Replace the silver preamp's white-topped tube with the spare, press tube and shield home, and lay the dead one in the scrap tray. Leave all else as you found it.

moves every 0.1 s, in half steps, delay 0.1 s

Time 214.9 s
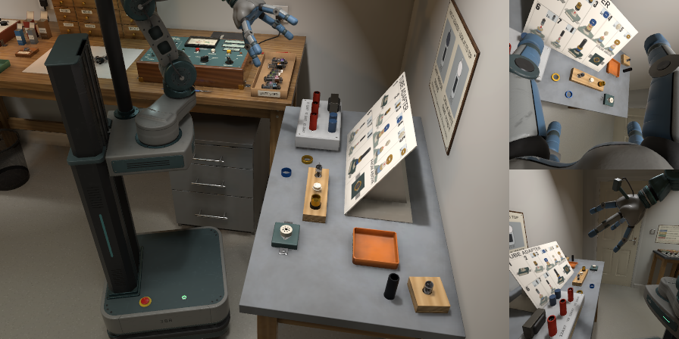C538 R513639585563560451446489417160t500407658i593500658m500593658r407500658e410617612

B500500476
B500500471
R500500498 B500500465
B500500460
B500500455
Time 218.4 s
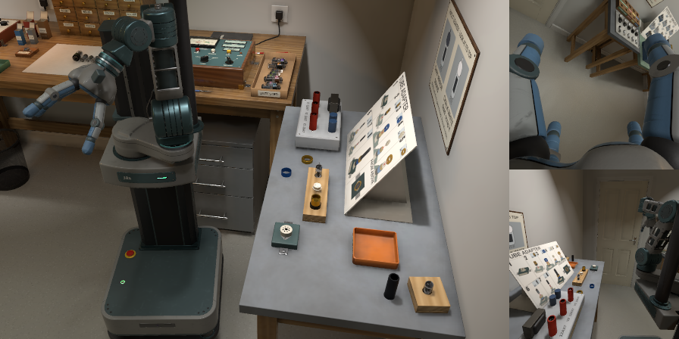C538 R390640469442560445425489566160t500407658i593500658m500593658r407500658e432617568

R502498501 B500500473
B500500478
B500500484
B500500490
hold
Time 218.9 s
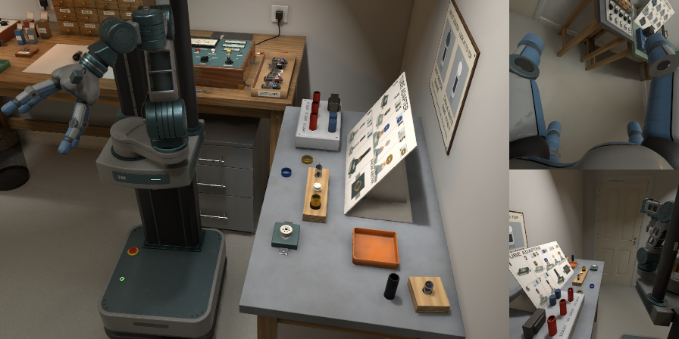C538 R381639471438560449431489571160t500407658i593500658m500593658r407500658e431617565

B503500505
B509500515
R501502497 B515500527
B521501538
R502500499 B527501548
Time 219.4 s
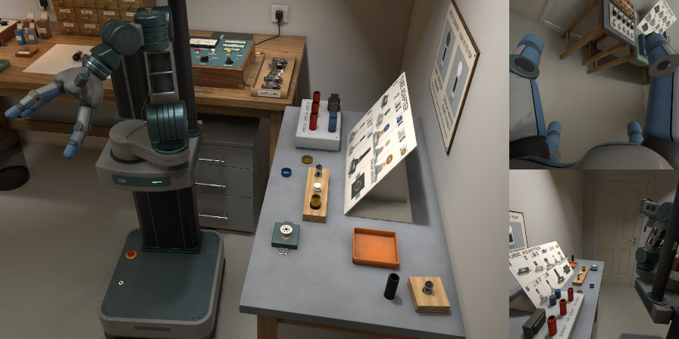C538 R389639463442560445426489566160t500407658i593500658m500593658r407500658e432617561

B532502556
B536502563
R502500500 B540503568
B542503571
B544503574
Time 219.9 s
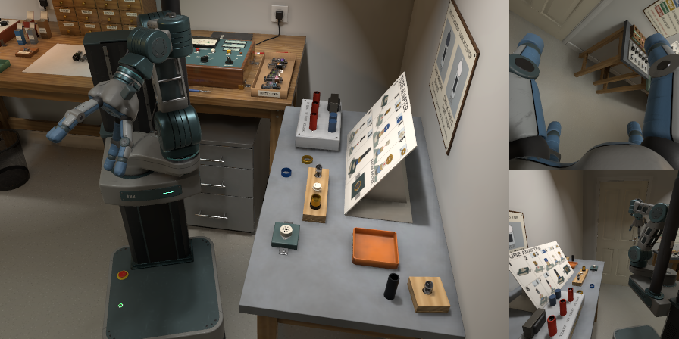C538 R420639443457560432412489545160t500407658i593500658m500593658r407500658e436617549

B545503574
B544503575
B542503573
B540503569
B537503562
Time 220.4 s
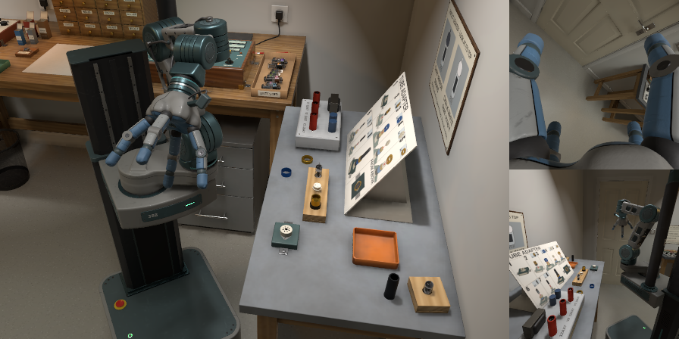C538 R459639430479560423402489518160t500407658i593500658m500593658r407500658e445617535

B533502554
B529502546
B523501538
R498500499 B516501528
B510501517
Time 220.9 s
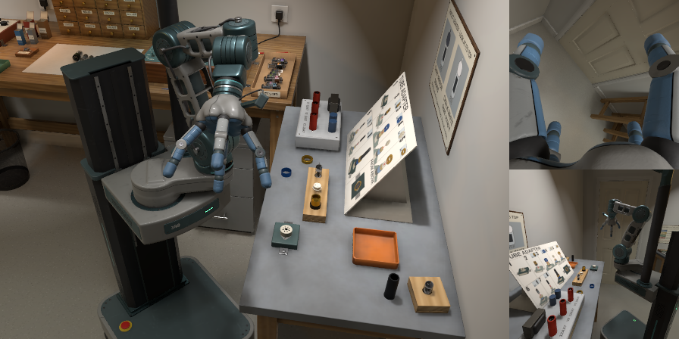C538 R484640427492560420401488502160t500407658i593500658m500593658r407500658e451617529

hold
R498500499 B501501502
B501501503
B502501505
B503501507
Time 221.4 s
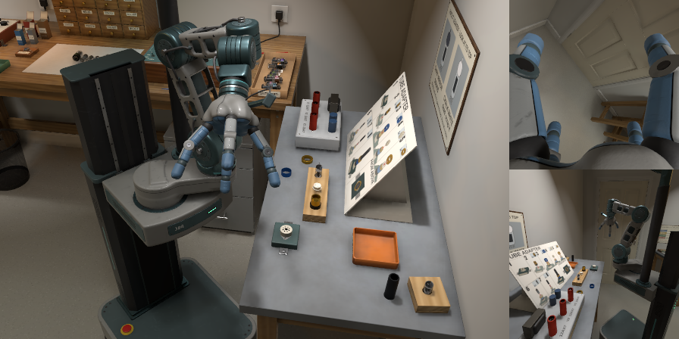C538 R486640427493560420401489500160t500407658i593500658m500593658r407500658e452617528

B504501508
B504501508
B505501509
B506501510
B507501511
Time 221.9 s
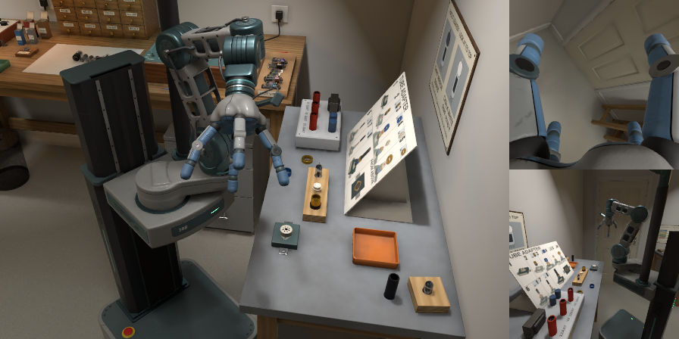C538 R492640427497560420401489496160t500407658i593500658m500593658r407500658e454617527

B507501511
B508501512
B509501513
B509501514
B509501515
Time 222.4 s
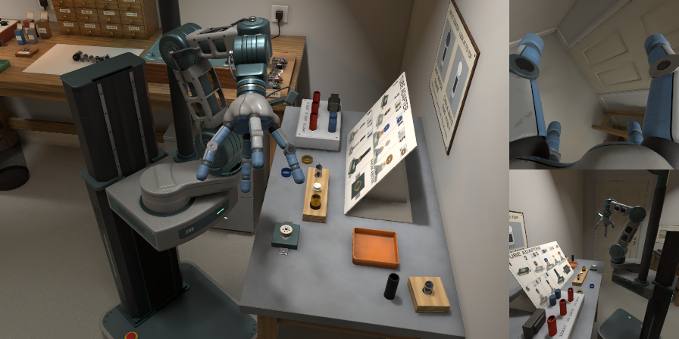C538 R500640428501560420401488490160t500407658i593500658m500593658r407500658e456617526

B509501516
B510501516
B510501516
B510501515
B510501515
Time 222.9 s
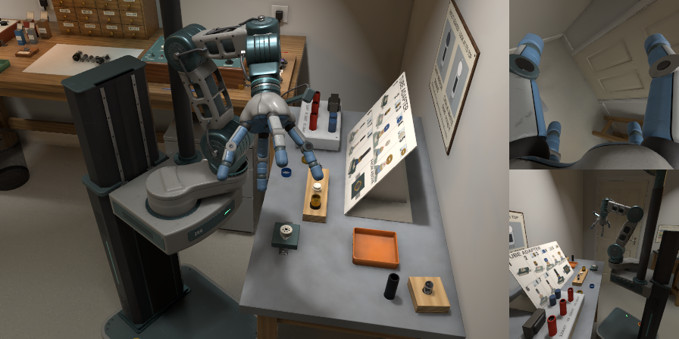C538 R508640429506560420402489484160t500407658i593500658m500593658r407500658e459617524

B509501516
B509501516
B509501516
B509501515
B509501515
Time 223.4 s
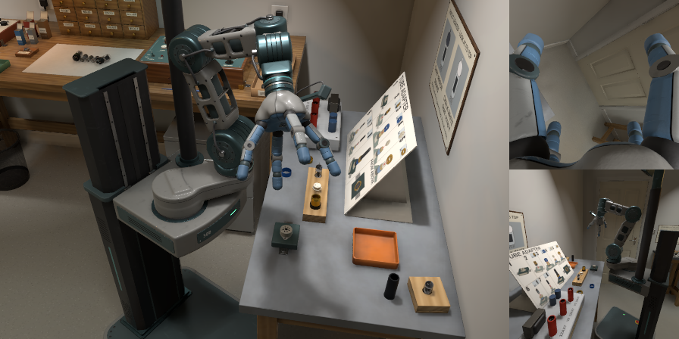C538 R518640431512560420403489477160t500407658i593500658m500593658r407500658e462617522

B508501514
B508501512
B507501512
B506501511
B506501510
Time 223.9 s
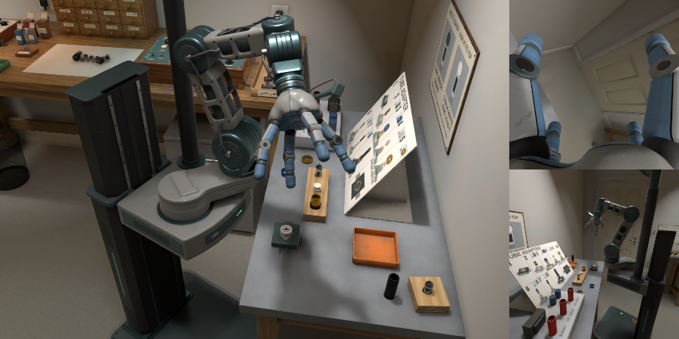C538 R525640432515560421404489473160t500407658i593500658m500593658r407500658e465617521

B505501510
B504501508
B503501507
B503501506
hold
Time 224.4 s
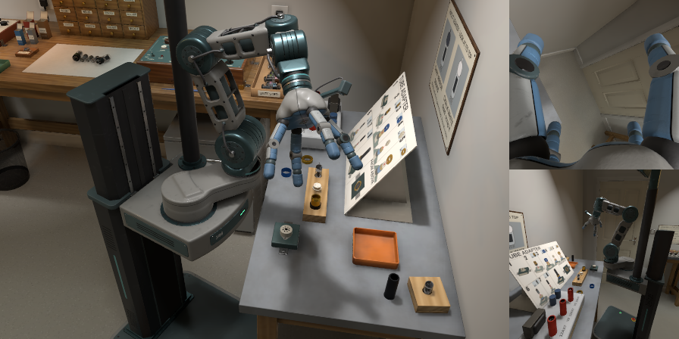C538 R528640433517560421405489471160t500407658i593500658m500593658r407500658e466617520

B501501502
hold
hold
hold
B500500500
hold
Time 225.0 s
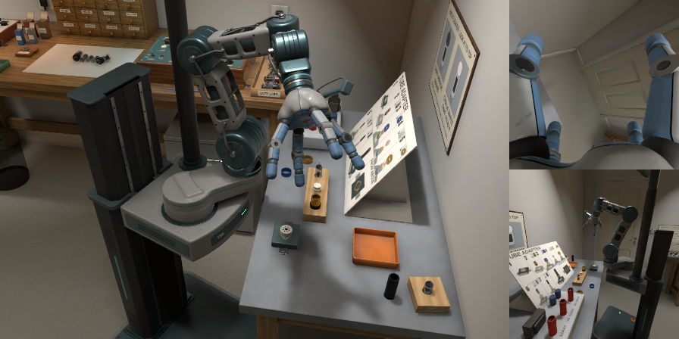C538 R529640433517560422405489470160t500407658i593500658m500593658r407500658e467617520

hold
hold
hold
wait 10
E501500
E515499
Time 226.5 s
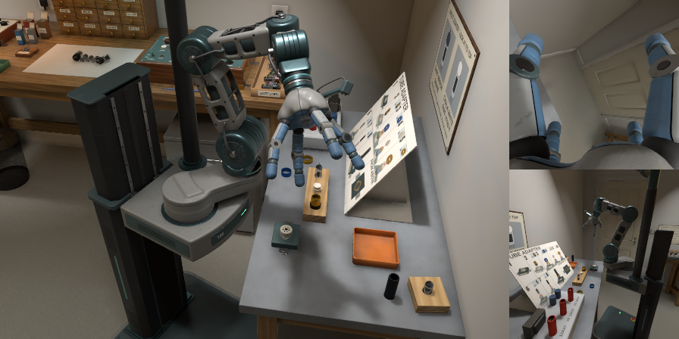C538 R529640433517560422405489470160t500407658i593500658m500593658r407500658e467617520

E543497
E576495
E606494
E624493
E628492
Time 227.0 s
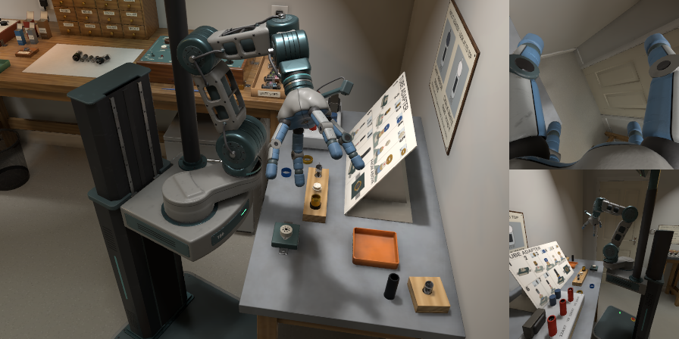C538 R529640433517560422405489470160t500407658i593500658m500593658r407500658e467617520

E616493
E589494
E554497
hold
hold
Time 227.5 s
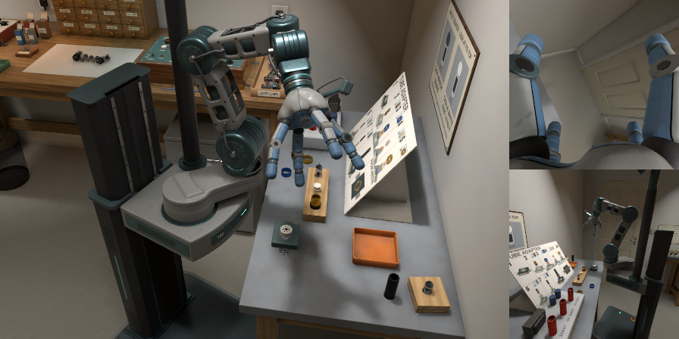C538 R529640433517560422405489470160t500407658i593500658m500593658r407500658e467617520

hold
hold
hold
hold
R512506517505492509500t500506500i494500500m500494500r506500500
R526512537510482517500t500512500i488500500m500488500r512500500
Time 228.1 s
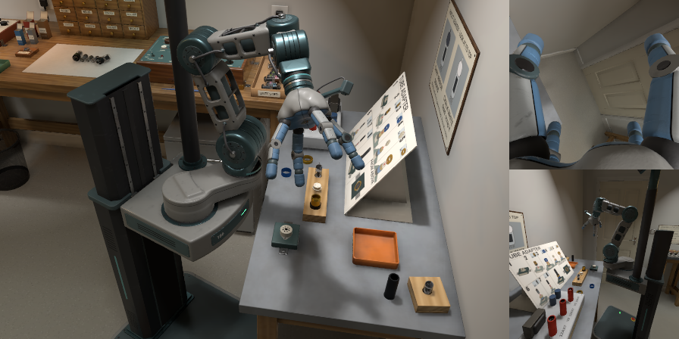C538 R530640435518561423406487468160t500408658i592500658m500592658r408500658e467617520

R542518561515470526500t500512500
R553524576521462532500t500511499i489500499m500489499r511500499
R560528584523454534500t500511500i489500500m500489500r511500500
R561530589523450534500t500511500i489500500m500489500r511500500
R555530592521448532500t500512500i488500500m500488500r512500500
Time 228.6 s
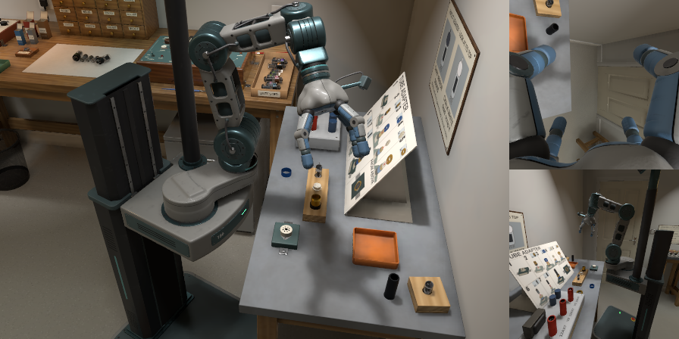C538 R544647455522579442431471434129t500427658i575500658m500575658r425500658e475613519

R551530596519446528500t500511500i489500500m500489500r511500500
R546530597518442524500t500511500i489500500m500489500r511500500
R540530599518440522500t500512500i489500500m500489500r511500500
R534530602516440520500t500512500i489500500m500489500r511500500
R530530606514440518500t500512500i488500500m500488500r512500500
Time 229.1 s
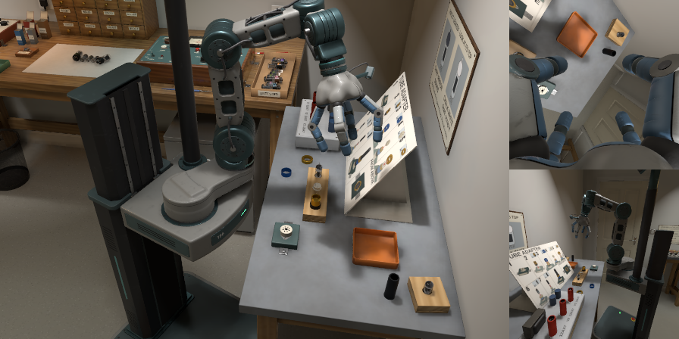C538 R556656485527592471487473404092t500447658i557500658m500557658r443500658e479613520

R521528607513440513500t500512500i488500500m500488500r512500500
R515528606511440511500t500512500i488500500m500488500r512500500
R507528607509440507500t500512500i488500500m500488500r512500500
R503528609508442505500t500513500i487500500m500487500r513500500e467508467
R497526608508442505500t500506500i487500500m500487500r513500500e477508466
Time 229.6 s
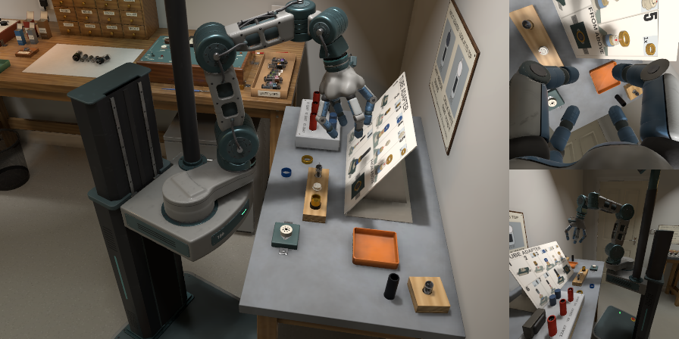C538 R560664512528595490536480409059t500463658i542500658m500542658r458500658e473614515

R495526612506440503500t500506500i489500500m500489500r511500500
R493528610504440502500i494500500m500494500r506500500
R491530610500438502500t500505499i495500498m500495498r505500498
R491530610498436504500t500511496i485500494m500485494r515500494
R491532612495434506500t500501500i499500500m500499500r501500500
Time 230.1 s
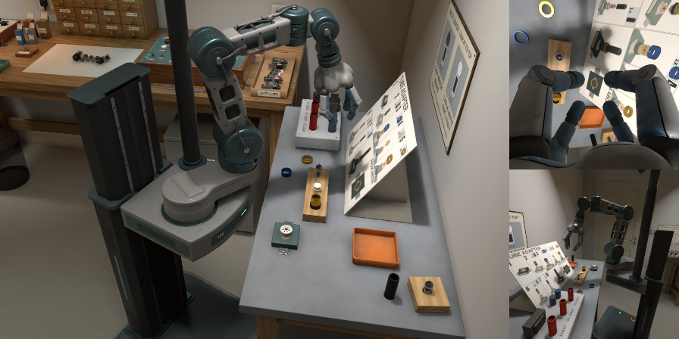C538 R558672542525597504580481443038t500472657i529500656m500529656r471500656e475614511

R489534609493432505500t500497501
R489536609491432505500t500494502
R487534609489430507500
R485536607487430509500
R484536603487430511500
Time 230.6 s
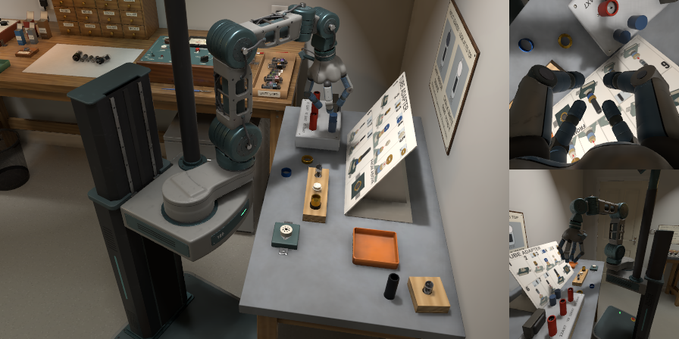C538 R554681571514599507599485504042t500469657i530500657m500530657r470500657e488613522

R484536599487430513500
R485540593488434515500
R486544581491442513500
R491544551495462508500
R496538524500482504500
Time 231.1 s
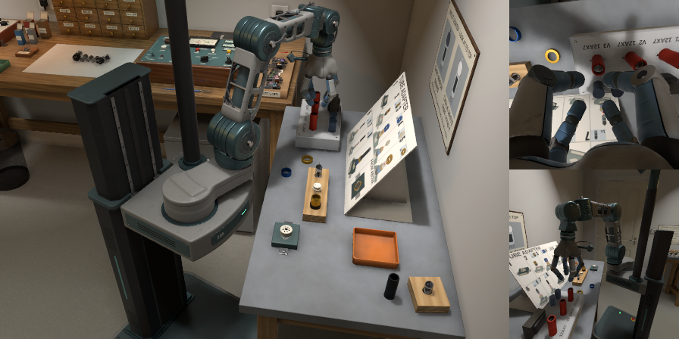C538 R550693593501600500583500556042t500469657i530500658m500530658r470500658e501618540

R499522506
hold
R500500498
R500498498500500500500
R500500498
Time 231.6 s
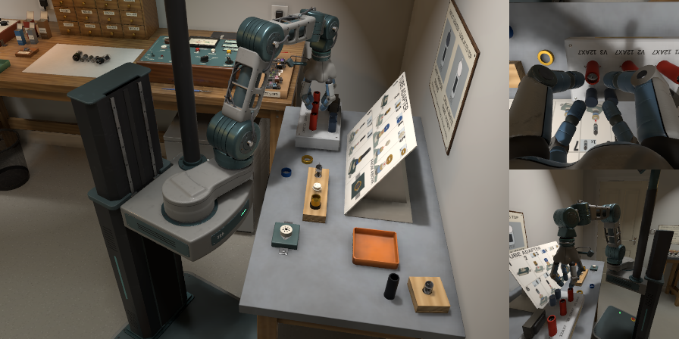C538 R550695594500600500582500558042t500469657i530500658m500530658r470500658e502619541

hold
R498502500
R494516497
R490534497t500501500i499500500m500499500r501500500
R490544499t500505498i492500497m500492497r508500497
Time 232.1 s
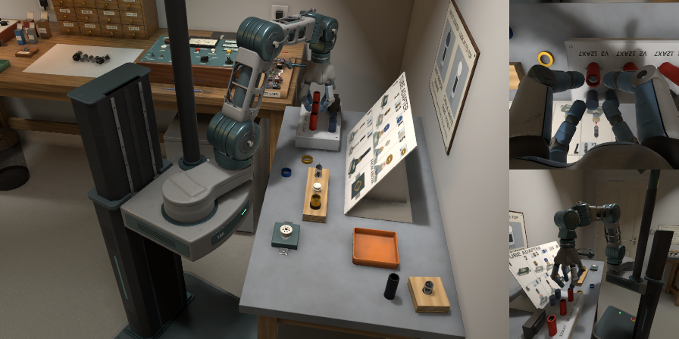C538 R549700594500600500582500558041t500470657i530500658m500530658r470500658e502619541

R494546499t500501500i499500500m500499500r501500500
R498542500t500506498i490500496m500490496r510500496
R500534500t500498501i502500501m500502501r498500501
R500520500t500499501
Rr495500502
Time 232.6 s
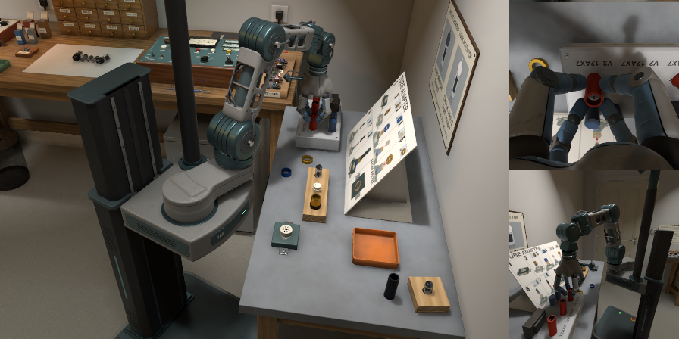C538 R548709594500600500582500558035t500472657i526500656m500526656r474500656e504620543

hold
Rt500506500i496500501m500496501r505500501
Rt500512500i489500501m500489501r511500501
Rt500504499i497500499m500497499r504500499
Rt500512495i482500492m500482492r518500492
Rt500520488i470500481m500470481r530500481
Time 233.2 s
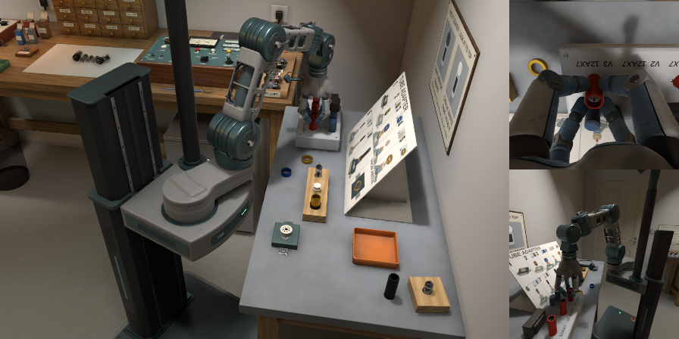C538 R548709594500600500582500558024t500479657i521500657m500521657r479500657e504620543

Rt500527484i461500473m500461473r539500473
hold
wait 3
R498494498
hold
hold
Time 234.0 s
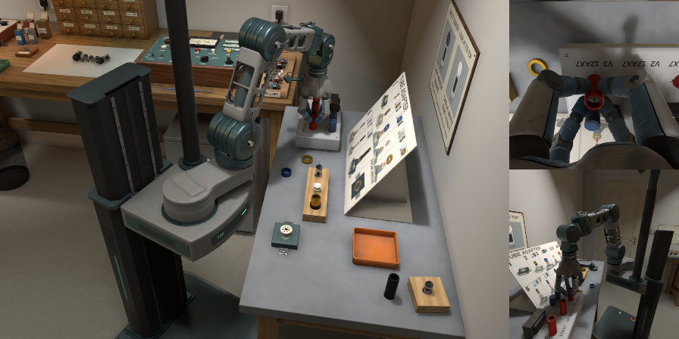C538 R548709594500600500582500558020t500481656i519500656m500519656r481500656e503619542

R500500500
hold
hold
R500492500
R500482500
R500466500
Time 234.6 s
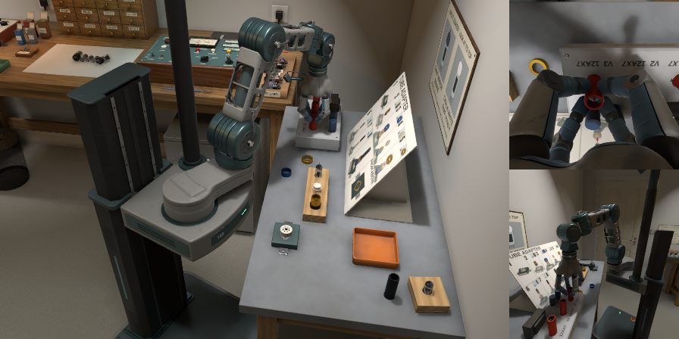C538 R548707594500600500582500558020t500481656i519500656m500519656r481500656e503619542

R500452498
R498428498
R493414491
R473446465e463482466
R452492437
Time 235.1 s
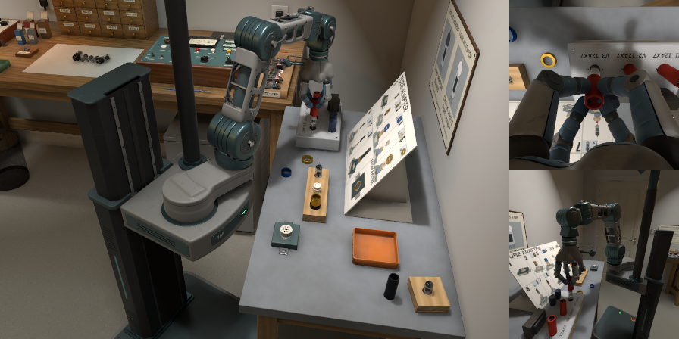C538 R546691591500600500582500558020t500481656i519500656m500519656r481500656e498616537

R440524422
R440538420
R444548422
R447556430
R459570448
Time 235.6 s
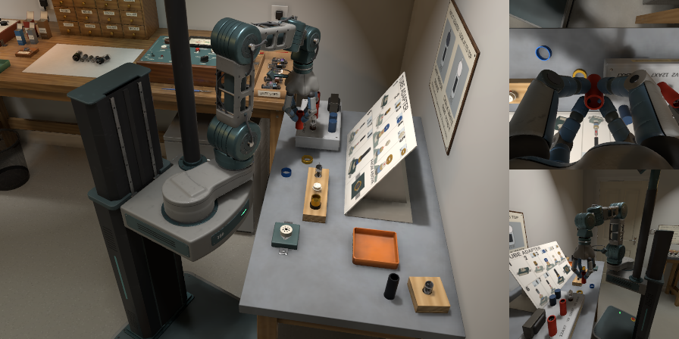C538 R530702570500600501582499558020t500481656i519500656m500519656r481500656e484613519

R473580465
R488570483
R497548494
R500524500
R500508500
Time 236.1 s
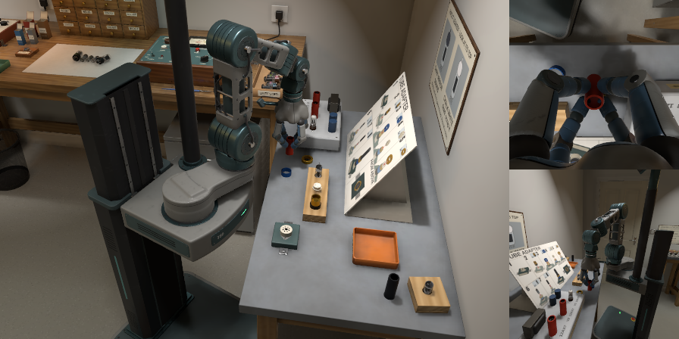C538 R527717565500600500582500558020t500481656i519500656m500519656r481500656e486613521

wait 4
R500500500
hold
hold
R502512500
R502524500
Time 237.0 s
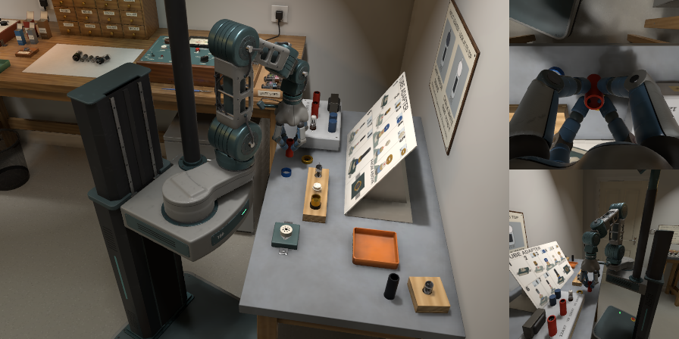C538 R527718565500600500582500558020t500481656i519500656m500519656r481500656e487613521

R502524500
R500518500
R498512498i463499474r537499473
R500510500t500519490i471499482m500471482r529499481
R500506500t500507497i489500495m500490495r511500495
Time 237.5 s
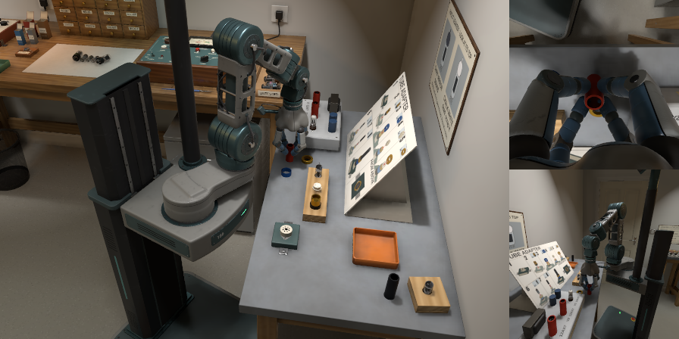C538 R527723566500600500582500558020t500481656i519500656m500519656r481500656e489613524

Rt500499500i501500500m500501500r499500500
Rt500497500i503500500m500503500r497500500
Rt500495500i505500500m500505500r495500500
Rt500492500i508500500m500508500r491500500
Rt500492501i508500501m500508501
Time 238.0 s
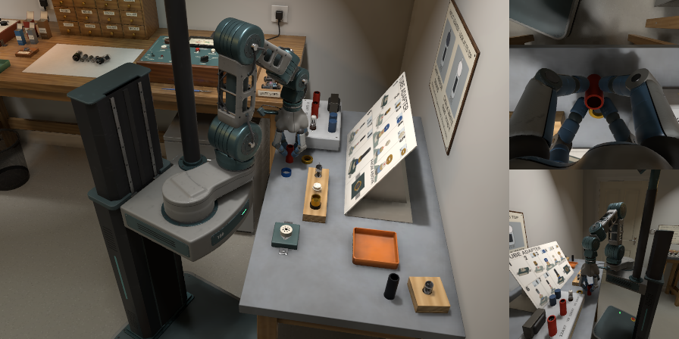C538 R527723566500600500582500558031t500475656i525500657m500525656r475500657e489613524

Rt500495501i505500501m500505501
Rr498500501
hold
hold
R500476500i501500500m500501500
R500450500
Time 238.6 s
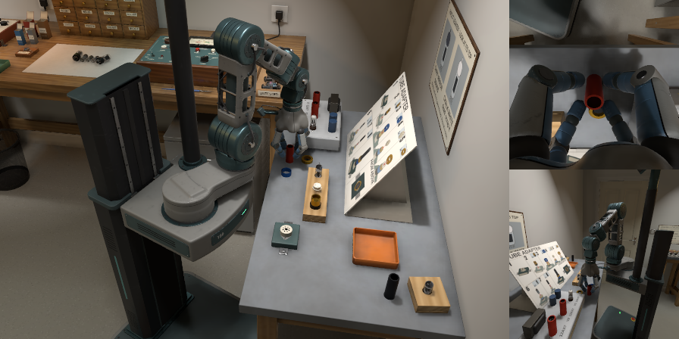C538 R527721566500600500582500558041t500470657i530500657m500530657r470500658e488613523

R502422502
R507406509i498500500m500499500r502500499
R525410533t500501500i499500500m500499500r501500500
R542424559
R557444576
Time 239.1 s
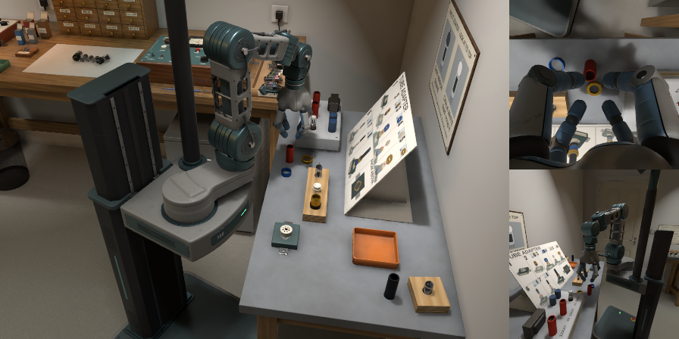C538 R531701570500600501582499558040t500470657i529500657m500530657r471500657e486613521

R562460583
R564480585
R562498583
R542518559
R521528528
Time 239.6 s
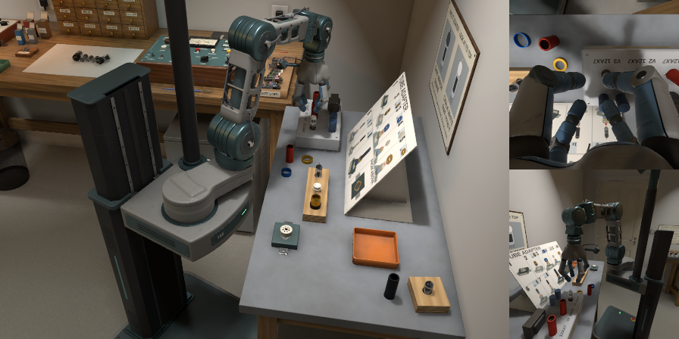C538 R547694592499600499582501558040t500471657i529500657m500529657r471500658e501618539

R507520509
hold
hold
hold
R500514500i499500500m500499500r502500499
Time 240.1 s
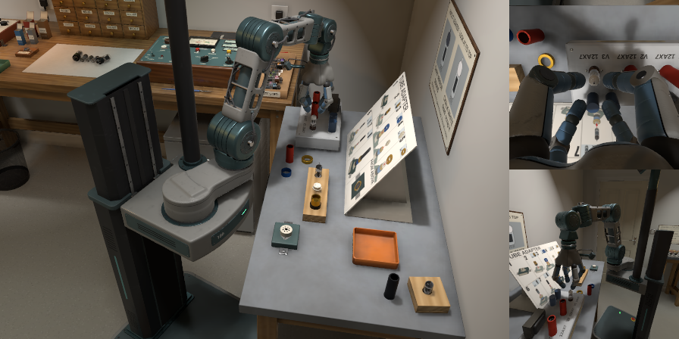C538 R548698594500600500582500558040t500471657i529500657m500529657r471500658e502618540

R500530502r501500500
R500540502t500506498i490500496m500490496r511500496
R498542500t500503500i498500500m500498500r502500500
R498536500t500509497i486500495m500487495r513500495
R500528498t500498501i503500501m500503501r498500501
